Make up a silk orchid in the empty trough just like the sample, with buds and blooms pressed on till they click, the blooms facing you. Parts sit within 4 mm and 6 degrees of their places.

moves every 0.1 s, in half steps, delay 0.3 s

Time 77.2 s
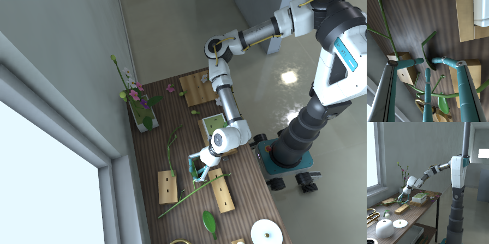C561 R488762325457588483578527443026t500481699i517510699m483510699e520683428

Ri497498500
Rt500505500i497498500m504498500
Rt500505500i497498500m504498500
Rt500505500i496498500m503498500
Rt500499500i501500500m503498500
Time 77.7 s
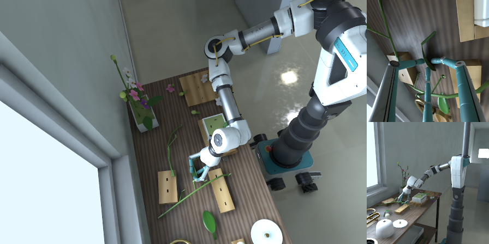C561 R488762325457588482578527443019t500485699i514508699m486508699e519683428

Rm504498500
Rm504498500
Rm504498500
Rt500504499i495498499m503498499
Ri495497498
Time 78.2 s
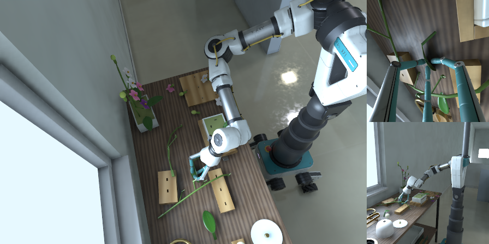C561 R488762325457588482578527443014t500486700i515508700m491505699e519683428

Rt500504499i494497499m503499499
Rt500503499
R502494500m503499499
R507472505
R511450508
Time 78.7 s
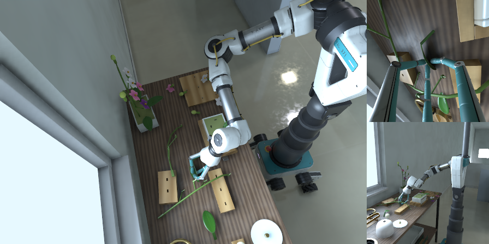C561 R488762325457588482578527443010t500489699i514507699m493503699e519683428

R516438510
R516444510
R511462507i496498498
hold
R504492499
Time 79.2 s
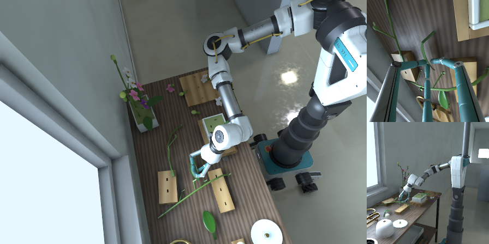C561 R489756326457588482578527443008t500490699i513507700m494502699e518680430

hold
hold
hold
R501456510487508510500
R499414522472514518500
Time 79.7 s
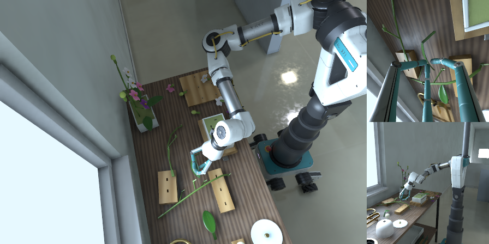C561 R490752327457588482578527443008t500490699i513507699m494502699e518678431

R499382535459516526500
R499378538455516527500
R500396530461514524500
R501422522470510518500
R501452510481506511500
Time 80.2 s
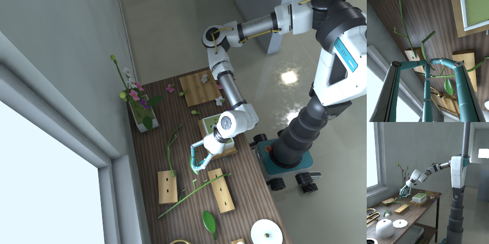C561 R489740330448582475572526436008t500490699i513507699m494502699e518677439

R503476504
hold
hold
hold
B496501500
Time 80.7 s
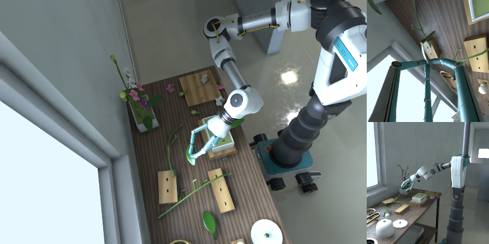C561 R488724334437569463565519426008t500490699i512507699m494502699e520678450

B485501500
B470501500
B456501501
B448502501
B446502500
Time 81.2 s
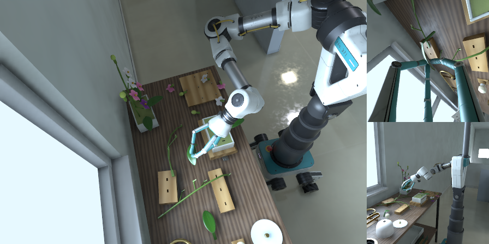C561 R490725334437569463565519426008t500490699i512507699m494502699e523679450

B449501500
B458501500
B472501500
B488500500
hold
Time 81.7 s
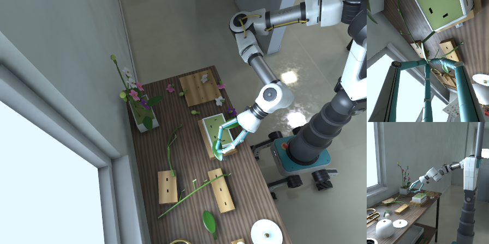C561 R517724338437568463565519426008t500490699i512507699m494502699e549679454

hold
hold
hold
hold
hold
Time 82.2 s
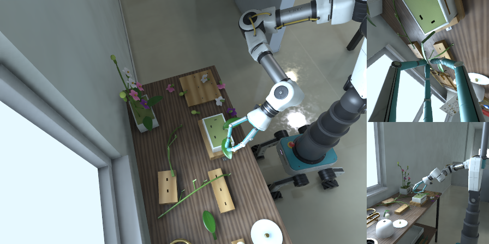C561 R524724339437569463565519426008t500490699i512507699m494502699e556679456

hold
hold
R500490516481504511500
R499482535462508519500
R503484550451508525500
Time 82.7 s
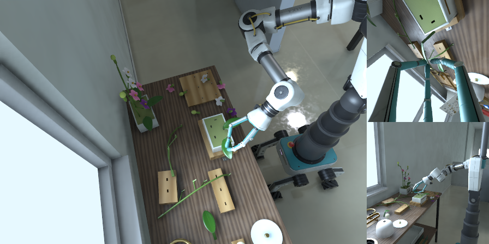C561 R524724339437568463565519426008t500490699i512507699m494502699e556679455

R505486550449506525500
R508498539457504522500
R508510529466502517500
R506520517477500511500
R505524507487500508500
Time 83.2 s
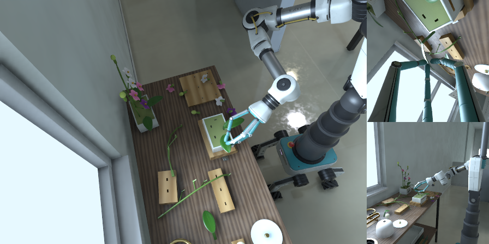C561 R523721345428550452560508420008t500490698i512507699m494502699e564688469

R504522501
R502516500
R502510498
hold
R502500498
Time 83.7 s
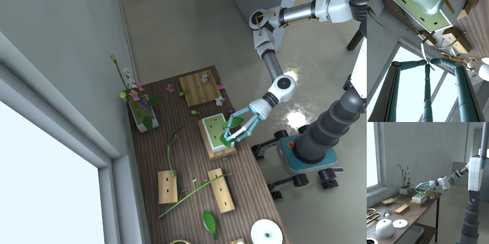C561 R524723349424535445559500419008t500490698i512507699m494502699e573696478

hold
hold
hold
hold
R502496500
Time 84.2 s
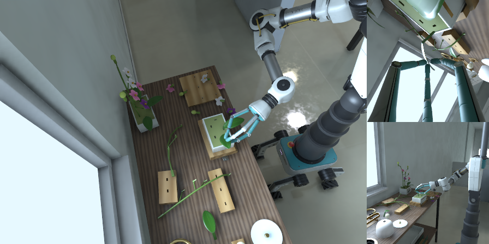C561 R524725349424535445559500419008t500490698i512507699m494502699e573696478

hold
hold
R502498500
hold
hold
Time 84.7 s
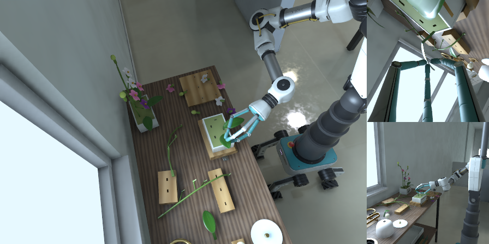C561 R524725349424535445559500419008t500490698i512507699m494502699e573696478

hold
hold
hold
hold
hold
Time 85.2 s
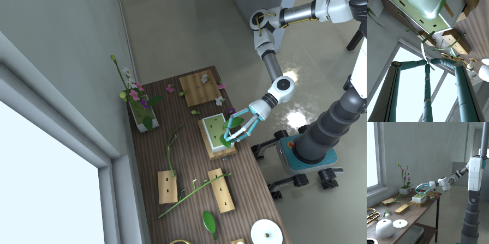C561 R524725349424535445559500419008t500490698i512507699m494502699e573696478

R508502503
R513506508
R513508508502502498500
R508508503e501496506
R501510496
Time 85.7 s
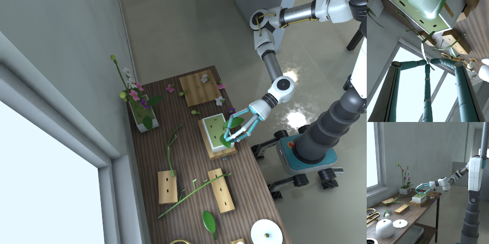C561 R524725350424535445559500419008t500490698i512507699m494502699e574697479

R495510491
R493510491
R490508489
R490508489
R490506489
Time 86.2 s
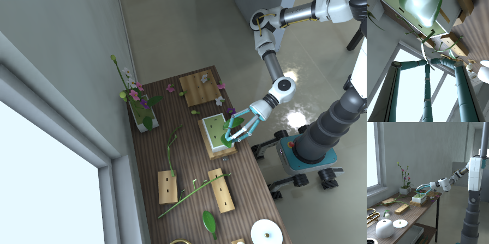C561 R525727350424536446558500418008t500490698i512507699m494502699e574697478

R493506491
R493506493
R493504495
R492504499500500502500
R494502501503500504500
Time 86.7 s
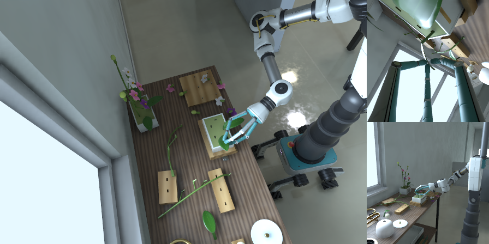C561 R522729348424536446558500418007t500490698i512507699m494502699e573697477

R498504502503500506500
R504504499505500509500
R510506497506500511500
R511508494508500515500
R513508494508500515500
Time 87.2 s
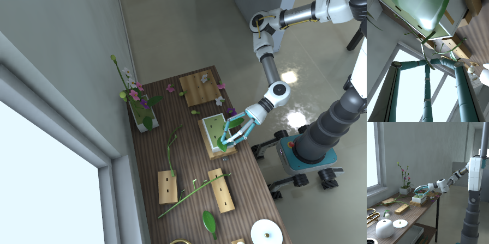C561 R521730348424535446558501419007t500491698i512508699m494502699e573698476

R515508494510500517500
R515508494508500515500
R515508494508500515500
R513508494508500515500
R514510496508500515500e499506490
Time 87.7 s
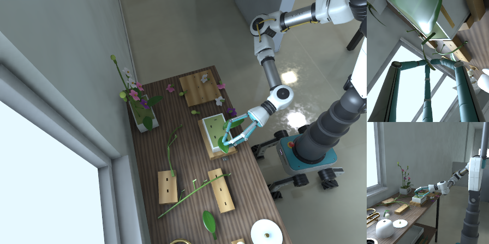C561 R522731347420530448558511419007t500491698i511508699m493502699e574700474

R514510496508500513500
R514510496508500513500
R514508496508500513500
R514510496506500511500
R512512496506502511500
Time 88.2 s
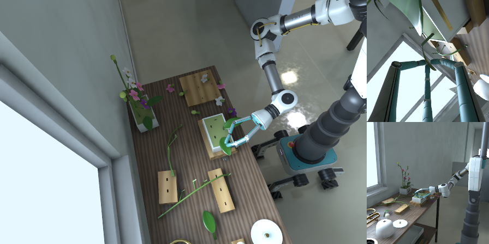C561 R525733346418525449556522420007t500491698i511508699m494502699e574702471

R512512496505502509500
R510510497505500507500
R509504495503500506500
R508502497503500504500
R506500497
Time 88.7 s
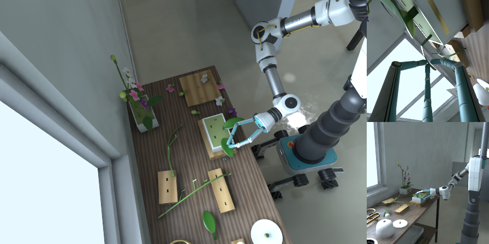C561 R527735346415520451553530421007t500491698i512508699m494502699e575705469

R504498497500500502500
R502498498
hold
hold
R502502500496500501500t500511496i484490494m514493494
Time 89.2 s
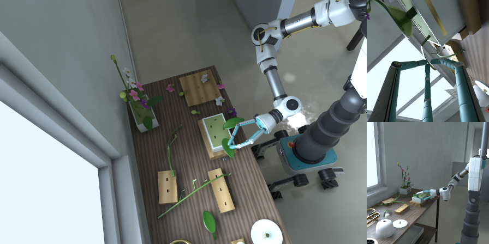C561 R528736346415519451553533422007t500491698i512507699m495502699e575706468

R502508502494500499500t500527488i465479482m532482481
R503514504494500499500t500540478i449470465m548473464
R502518502t500541476i447469462m550473461
R502522502i448469462m549474462
R502520498t500539478i449469463m548475463
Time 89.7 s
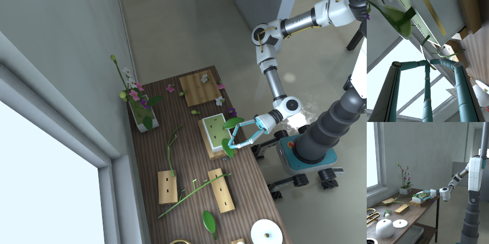C561 R528736346415517450553532421002t500493698i510507699m496500698e576706468

R501516496t500528486i460476475m536481476
Rt500506497i485490493m510497494
R501514496502500498500t500490503i504501501m490508502
Rt500488503i507504502m488510503
Rt500488503i508505502m489510503
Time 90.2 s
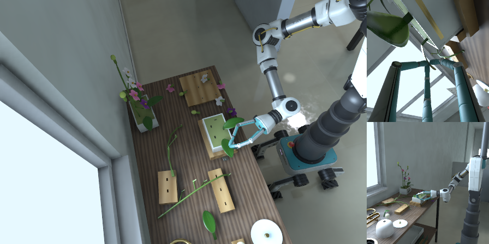C561 R528738346415516450552530420001t500494696i510506698m497499697e577707468

Rt500492502i505504501m493507502
Ri501501500m496504501
R506500499
R519490507t500501500i499499500m499502500
R534482515t500502500m501500500
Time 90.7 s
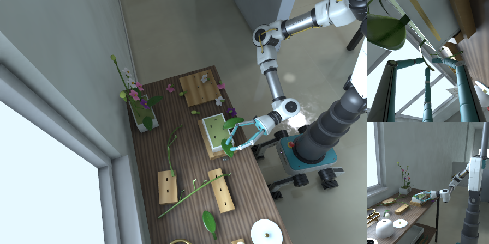C561 R528739346415516450552531420027t500479700i517510700m484509700e577708468

R545474520t500503499m502498499e507496523
R547474522t500503499e509496523
R541476516e507498519
R532482514e508500515
R519488507e505500509
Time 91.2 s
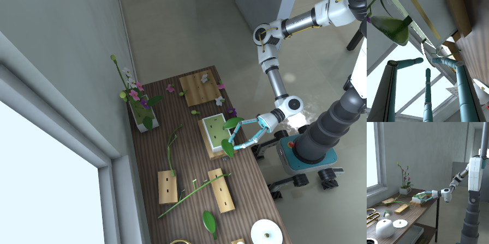C561 R532737348415517450553530421027t500479700i516509700m483511700e578708470

Re503498506
R504496499
hold
hold
B501504500
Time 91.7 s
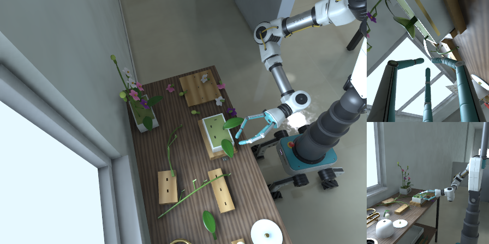C561 R538734351415517450552530420025t500481700i516509700m484509699e579708472

B504515500
B507530500
B511543499
B513552499
B513554500
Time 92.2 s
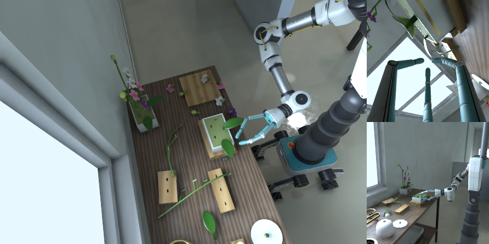C561 R537734350415517450553530420025t500481700i516509700m484509699e579708470

B512549500
B510539500
B507525500
B503510500
hold
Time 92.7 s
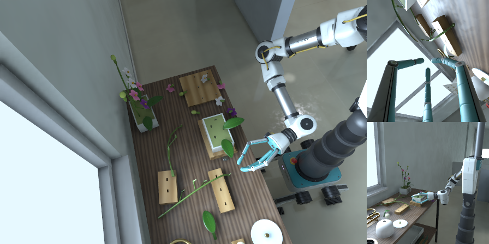C561 R536734320415517450552531421025t500481700i516509700m484509699e577708441

hold
hold
hold
hold
hold
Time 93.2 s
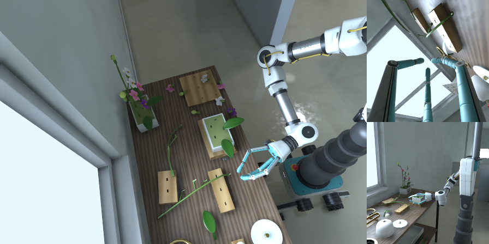C561 R535734315415517451552530420025t500481700i516509700m484509699e577707438

hold
hold
hold
hold
R489498477475508477500t500495500i505503500m496502500 B500500500
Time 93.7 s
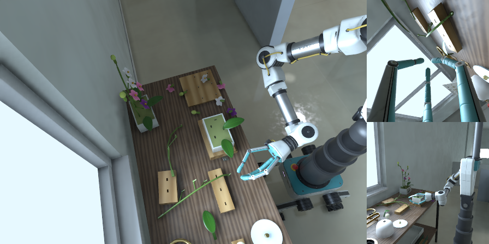C561 R535734314415517450552530420025t500481700i516509700m484509699e577708436

R475498455449518455500
R465498438431526439500i504502500e513540448
R462502433426530434500e516542439
R462504435424534434500e519544435
R463508437424536434500
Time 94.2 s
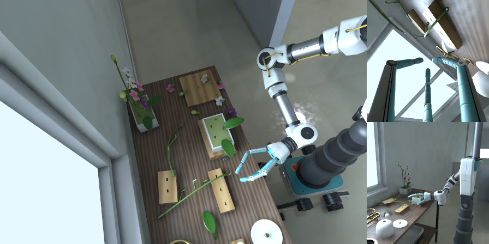C561 R533734312415520452552515416032t500477700i519511700m481511699e578710433

R465514440426540434500
R466520444426542436500
R468530448427546438500e548550423
R471540452427550440500e553546420
R471546454429554441500e557544415
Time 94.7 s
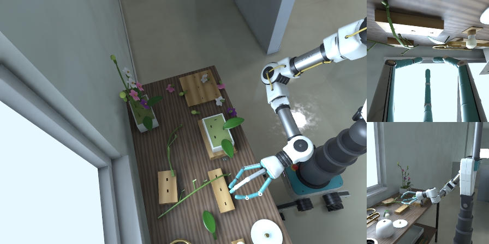C561 R524738297418538458515443420034t500476700i520512700m480511699e585722415

R473548453431556443500e560538409
R473548455432560445500e559532403
R473546455434560447500
R476544461441558452500
R479538465450552459500
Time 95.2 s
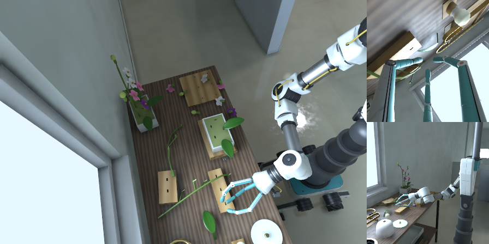C561 R518747289422551463464416459034t500476700i520512700m480511699e594730400

R484528474461540469500
R491520481473528480500
R496510488484516488500
hold
hold
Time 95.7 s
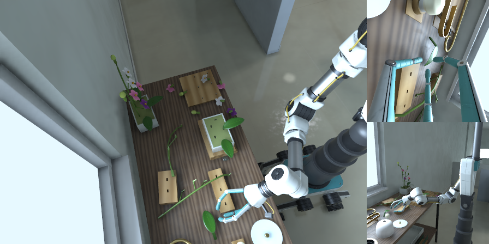C561 R513756281429563470431429514034t500476700i520512700m480511699e604733381

hold
hold
hold
hold
hold
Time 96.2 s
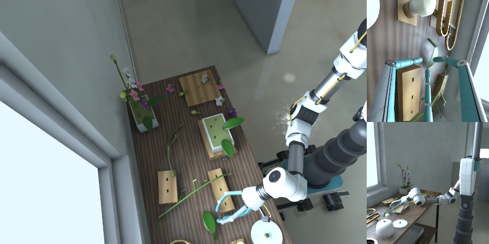C561 R513758280430565470429434524034t500476700i520512700m480511699e606733378

hold
hold
R486504498
R471508496500502502500
R461512493
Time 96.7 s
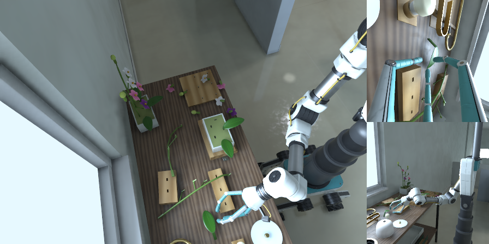C561 R513758280430565470429434524034t500476700i520512700m480511699e606733378

R463512493
R467508495e475486493
R471508496
R479506497
R485504496
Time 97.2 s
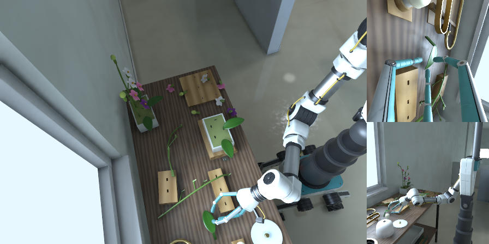C561 R507760279429564471430433524034t500476700i520512700m480511699e604732376

hold
hold
hold
Rt500503500i497498500m502499500
Rt500505500i495497500m504498500
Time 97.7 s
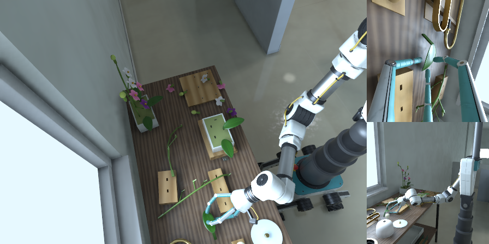C561 R502762279429564471430433524034t500476700i520512700m480511699e601730376

Rt500505500m504498500
Rt500505500i495497500m504498500
Rt500505500i495497500m504498500
Rt500505500i495497500m504498500
Rt500505500i495497500m504498500
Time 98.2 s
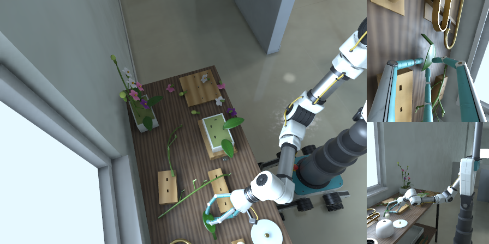C561 R502762279429564471430433524026t500481700i516509700m483510699e601730376

Rt500501500i495496499m504498500
Rt500499500i499499499m504498500
Rm504497500
Rm504497500
Rm504497500
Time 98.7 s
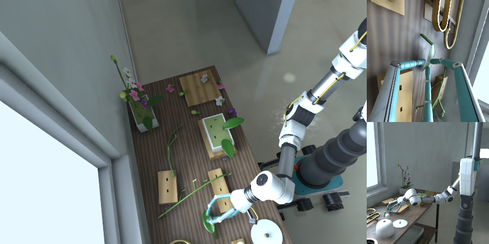C561 R502761279429564471430433524014t500487700i511507700m488507699e601730376

Rm504496500
Rm504496500
Rt500503499i498499499m502498499
Rt500505499i496497499m503497498
Ri496497499
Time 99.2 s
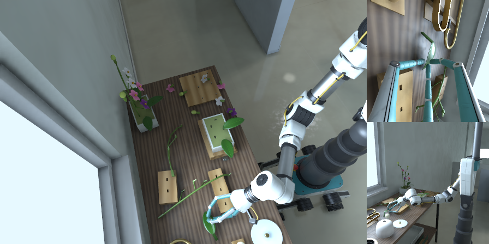C561 R502762279429564471430433524010t500485700i510507699m494505700e601730376

Rt500504499
Rt500504499i497498499m503496499
hold
R502494500
R507472503
